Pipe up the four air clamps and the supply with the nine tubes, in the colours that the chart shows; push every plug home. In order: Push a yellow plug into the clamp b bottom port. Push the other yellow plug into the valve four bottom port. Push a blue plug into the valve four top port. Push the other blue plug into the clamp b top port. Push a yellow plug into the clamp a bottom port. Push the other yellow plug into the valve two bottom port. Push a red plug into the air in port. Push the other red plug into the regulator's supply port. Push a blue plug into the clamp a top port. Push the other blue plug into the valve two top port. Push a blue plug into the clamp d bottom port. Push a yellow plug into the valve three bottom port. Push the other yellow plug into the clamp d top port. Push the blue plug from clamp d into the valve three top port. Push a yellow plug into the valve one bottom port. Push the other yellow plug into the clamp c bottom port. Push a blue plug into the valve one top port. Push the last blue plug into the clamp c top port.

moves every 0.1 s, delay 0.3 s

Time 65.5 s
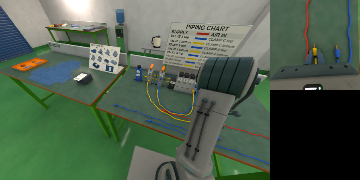C543 R633647317541591490476500403014e554531296

R499492502500498500500
R498480506500495500500
R495461513500490500500
R492448518500486500500
R489440525500481500500
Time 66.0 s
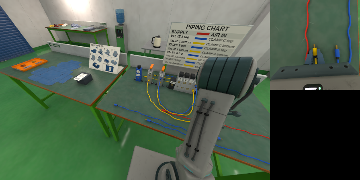C543 R632645317541591491478500402014e552529293

R486441531500477500500
R483448538500473500500
R481459544500470500500
R478475550500467500500
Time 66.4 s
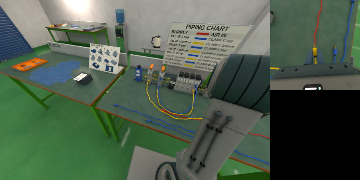C543 R629625325542591500499500400014e549522276

R476489554500465500500
R474498557500463500500
R474501558500463500500
R474504558500466500500
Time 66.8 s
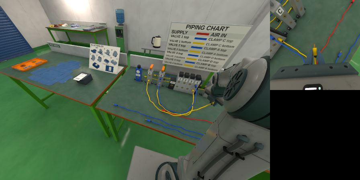C543 R621610343539591517540500409014e549521272

R474507558501469500500
R475513558501474500500
R477517555501479500500
R483523546500486501500
